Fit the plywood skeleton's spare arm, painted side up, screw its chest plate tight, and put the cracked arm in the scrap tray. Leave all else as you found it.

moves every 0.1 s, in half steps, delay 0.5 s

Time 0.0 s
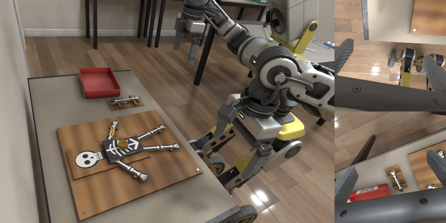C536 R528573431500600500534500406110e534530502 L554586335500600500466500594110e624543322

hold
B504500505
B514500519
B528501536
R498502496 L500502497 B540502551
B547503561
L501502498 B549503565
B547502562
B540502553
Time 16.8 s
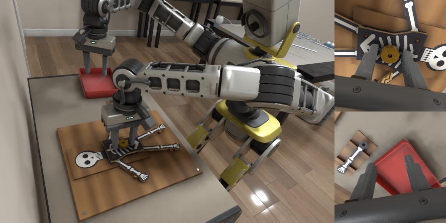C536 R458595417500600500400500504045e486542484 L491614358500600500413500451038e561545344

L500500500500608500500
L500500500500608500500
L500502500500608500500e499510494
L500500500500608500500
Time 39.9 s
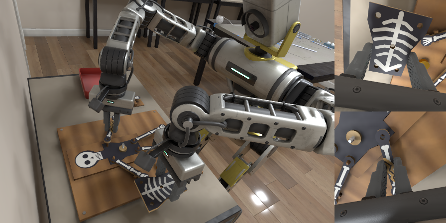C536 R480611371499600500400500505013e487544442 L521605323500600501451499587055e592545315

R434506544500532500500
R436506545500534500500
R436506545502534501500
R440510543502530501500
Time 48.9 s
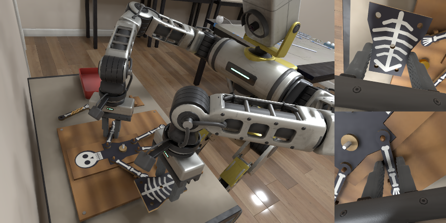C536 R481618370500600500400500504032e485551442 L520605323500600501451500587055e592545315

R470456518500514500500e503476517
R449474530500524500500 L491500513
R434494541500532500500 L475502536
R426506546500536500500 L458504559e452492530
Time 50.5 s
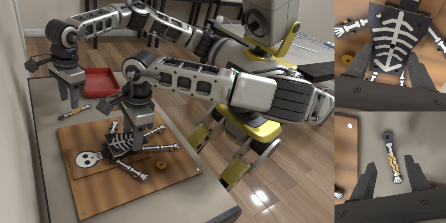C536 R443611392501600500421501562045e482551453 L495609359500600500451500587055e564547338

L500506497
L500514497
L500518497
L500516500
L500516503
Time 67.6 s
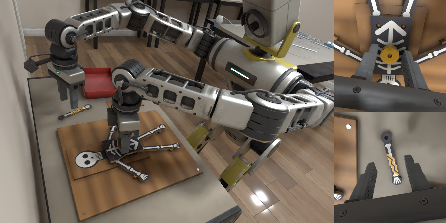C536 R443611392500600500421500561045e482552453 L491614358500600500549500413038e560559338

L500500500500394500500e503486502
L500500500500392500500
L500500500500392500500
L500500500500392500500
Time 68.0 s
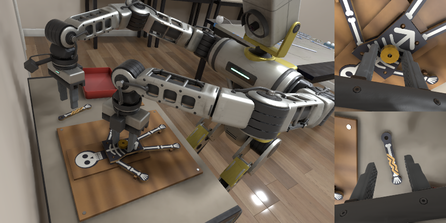C536 R443611392500600500421500561045e482552453 L491614358500600500597500476038e560557338

L500500500500394500500e502486504
L500500500500394500500
L500500500500392500500
L500500500500392500500
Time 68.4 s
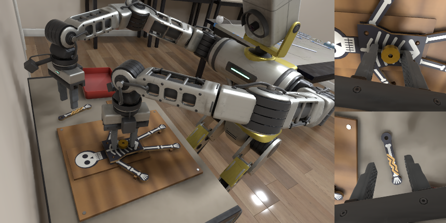C536 R443611392500600500421500561045e482552453 L491614358500600500585500553038e561555339

L500500500500392500500e501486506
L500500500500394500500
R502502501500500500489 L500500500500394500500
R504516505 L500500500500392500500e501488506
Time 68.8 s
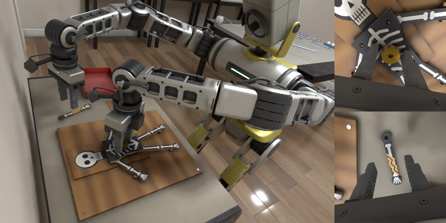C536 R443611392500600500421500561045e482552453 L491614358500600500521500598038e561553339

R507530510 L500500500500392500500
R509536511 L500498500500392500500
R507536507 L500500500500392500500e501486508
R504534505 L500500500502394501500
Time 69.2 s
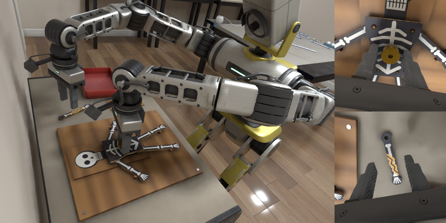C536 R443611392500600500421500561044e482552453 L491614358500600500444500583038e561551340

R500530503 L500500500500402500500
R500516500 L500500500500438500500
L500500500500476500500
R500500500
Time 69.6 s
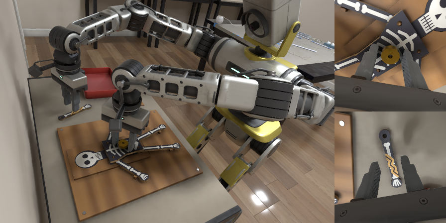C536 R445617394500600500421500561034e481554456 L491614358500600500401500516038e561548342

L500500500500500500462
L500500500500502500500
hold
L500500500
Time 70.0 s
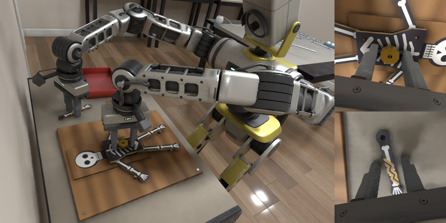C536 R445622395500600500421500561034e480556456 L491614358500600500409500459038e561547343

hold
hold
L500500500500544500500e500500500
L500500500500586500500
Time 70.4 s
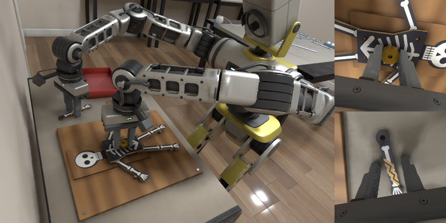C536 R445622395500600500421500561034e480556456 L491614358500600500409500459025e561547343

L500500500500602500500
L500500500500604500500e500512493
L500500500500604500500
L500500500500604500500e501508496
L500500500500604500500
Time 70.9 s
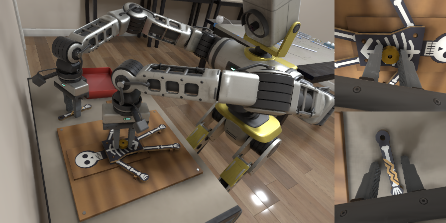C536 R445622395500600500421500561034e480556456 L491614358500600500401500490025e561548342

L500500500500604500500
L501500498500604500500e502508494
L500500500500604500500
L500500500500604500500
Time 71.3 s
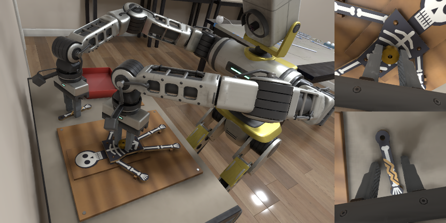C536 R445622395500600500421500561034e480556456 L491614358500600500422500563025e561551341

L500500500500604500500e500508497
L501500498500604500500
L501500498500604500500
L501500498500604500500e498504499
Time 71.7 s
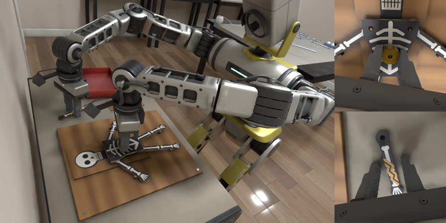C536 R445622395500600500421500561034e480556456 L491614358500600500489500599025e561553340

L501500498498604499500
L501500498498604499500
L501500498500604500500
L501500498500604500500e502504497
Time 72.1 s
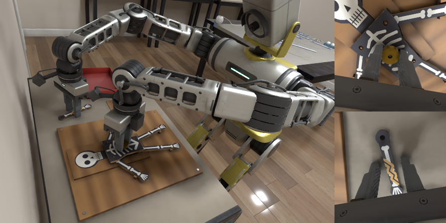C536 R445622395500600500421500561034e480556456 L491614358500600500562500578025e561555338

L501500498500604500500
L500500497498604499500
L500500497500602500500e497504500
L498500499500602500500
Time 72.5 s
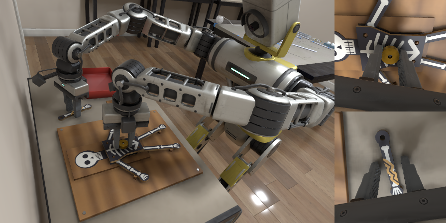C536 R445622395500600500421500561034e480556456 L491614358500600500599500512025e561557338

L500502500500604500500
L500502500500604500500e500504500
L500500500500598500513
L500500500500562500500
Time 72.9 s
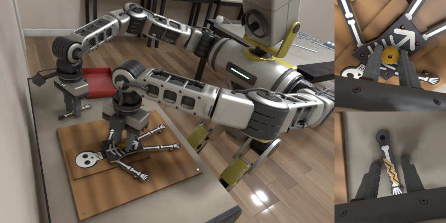C536 R445622395500600500421500561034e480556456 L491614358500600500579500439025e561558338

L500500500
hold
hold
hold
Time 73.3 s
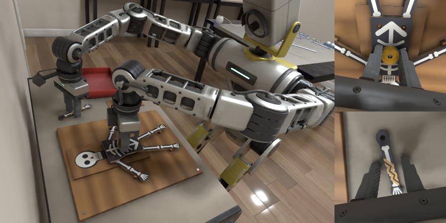C536 R445622395500600500421500561034e480556456 L491615358500600500515500401033e560559338

hold
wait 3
R500500500500500500466 L502500501500456500500
L502500501500412500500e500494500
L500500500500394500500
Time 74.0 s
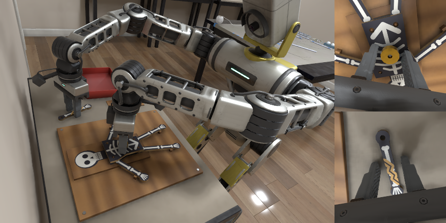C536 R445622395500600500421500561034e480556456 L491615358500600500506500400038e560560338

L500500500500394500500e502490501
L500500500500394500500
R500496500 L500500500500394500500
R500482500 L500500500500392500500e498490503
R500464500 L500500500500392500500
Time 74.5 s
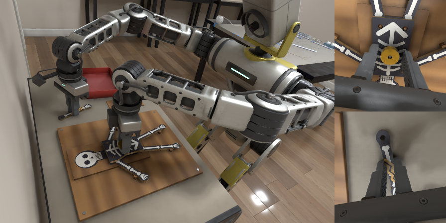C536 R445622395500600500421500561013e480556456 L491614358500600500555500416038e561559338

R500448500 L500498500500394500500
R500440503 L500502500500394500500e500492503
R505444523500494500500 L498500499500392500500
R510460551500486500500 L500500500500394500500
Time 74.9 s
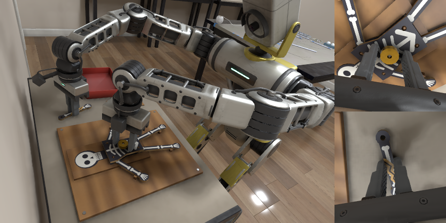C536 R445620395500600500421500561013e480555457 L491615358500600500598500481038e561557338

R514482576500478500500 L500500500500394500500e499488504
R518498589501474498500 L500500500500394500500
R521504595501472498500e513500595 L499498502500392500500
R519506597501472498500 L500500500501392498500
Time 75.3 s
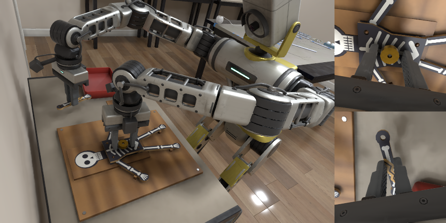C536 R446608396500600500420500560013e481550459 L491615358500600500582500558038e561555338

R519506597500472500500 L502500501500394500500
R519506594500474500500 L500500500500394500500e501486506
R518504582501478498500 L500500500500394500500
R514504564503482500500 L500500500500394500500
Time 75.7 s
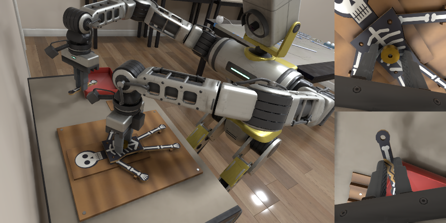C536 R449607415500600500410500544013e483549479 L491615358500600500515500599038e561553339

R506502536502490501500 L500500500500394500500e501488506
R502500511500496500500 L500500500500392500500
R500500500 L500500500500392500500
L500500500500394500500e500486507
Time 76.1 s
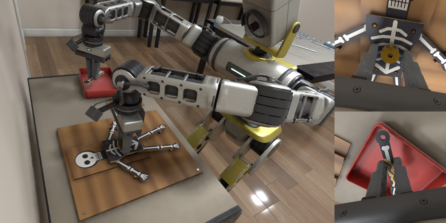C536 R453608435500600499403500526013e488554498 L491615358500600500440500580038e561551340

L500500500500394500500
L500500500500394500500
L500500500500394500500e500486510
L500498500499400502500
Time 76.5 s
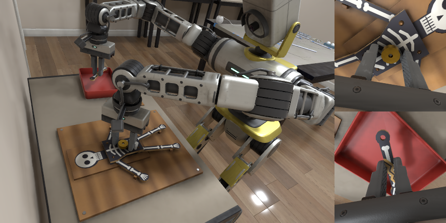C536 R454608440500600500402500521013e490555502 L491615358500600500401500512038e561550341

L500500500500438500500
L500500500500478500500
hold
L500500500500500500462
